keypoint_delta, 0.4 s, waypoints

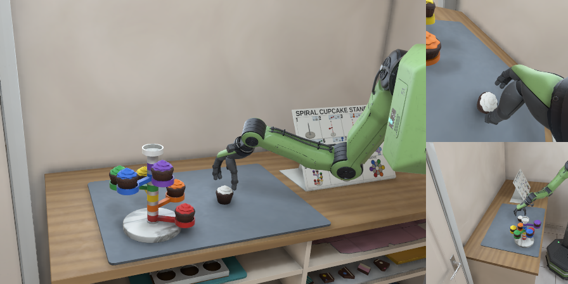R 70 586 1274, 1 100 0, -55 0 83, 75, tips 15 2 125, 24 92 126, 6 92 125, -10 40 66. Base. Camera 671, 2 34 94, 100 -5 0

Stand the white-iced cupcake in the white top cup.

R500534499496500512501500487t500507500i499494500m500492500r500500500 B500500500
